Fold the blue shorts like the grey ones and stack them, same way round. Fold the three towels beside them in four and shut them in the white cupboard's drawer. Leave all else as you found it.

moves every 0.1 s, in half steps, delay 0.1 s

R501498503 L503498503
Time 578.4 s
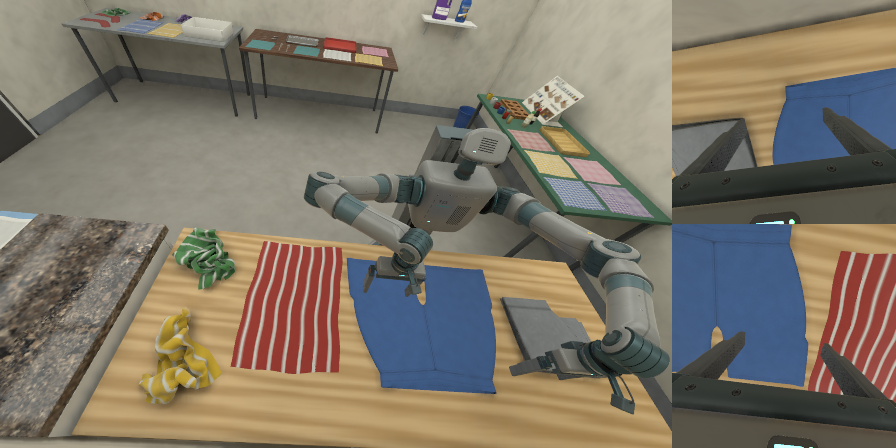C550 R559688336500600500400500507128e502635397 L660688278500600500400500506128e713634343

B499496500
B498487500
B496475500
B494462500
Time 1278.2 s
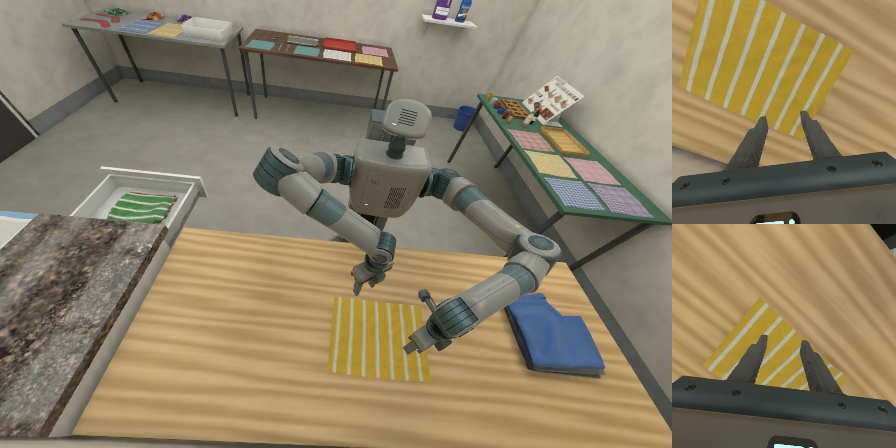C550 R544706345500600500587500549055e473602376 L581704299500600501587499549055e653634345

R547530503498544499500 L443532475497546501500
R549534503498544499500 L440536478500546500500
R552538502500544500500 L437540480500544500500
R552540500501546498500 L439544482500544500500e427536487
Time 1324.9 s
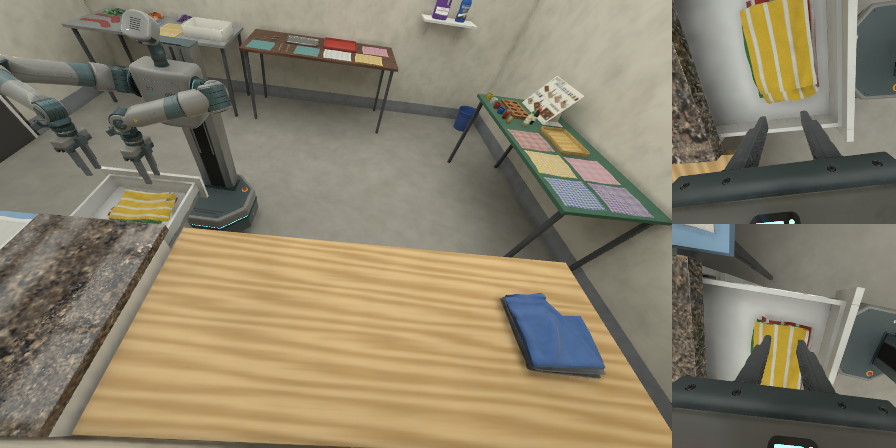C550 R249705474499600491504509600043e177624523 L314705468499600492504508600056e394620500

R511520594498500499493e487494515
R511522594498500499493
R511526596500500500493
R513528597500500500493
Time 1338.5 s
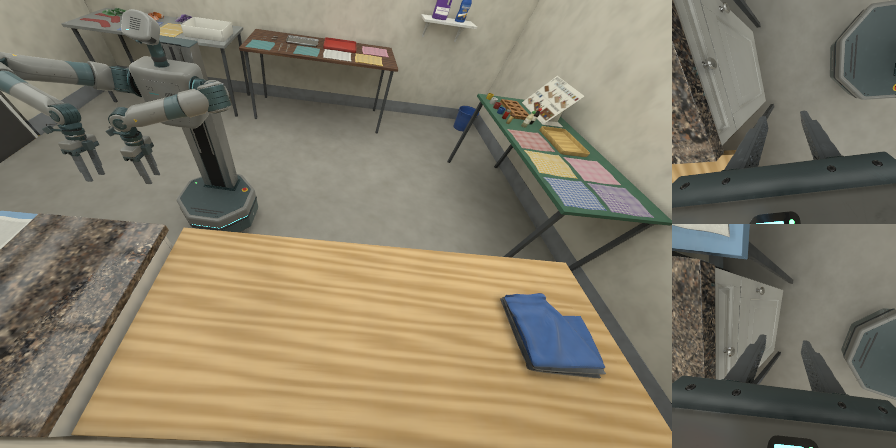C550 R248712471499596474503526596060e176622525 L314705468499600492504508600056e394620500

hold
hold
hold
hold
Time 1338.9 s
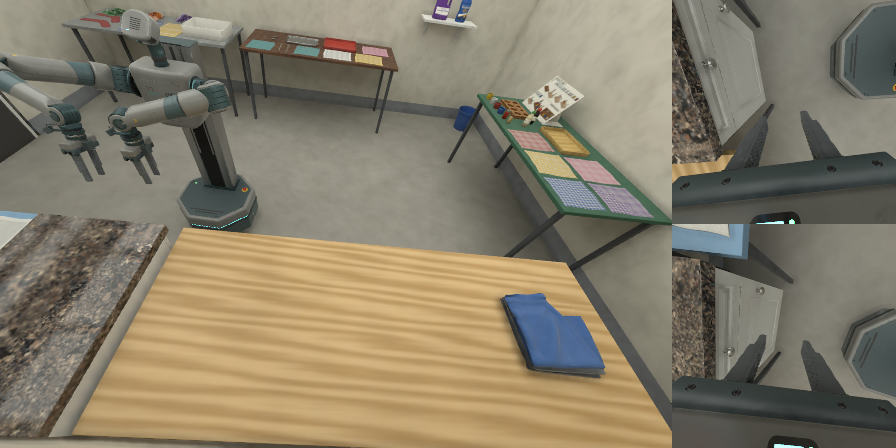C550 R248712471499596474503526596060e176622525 L314705468499600492504508600056e394620500

done
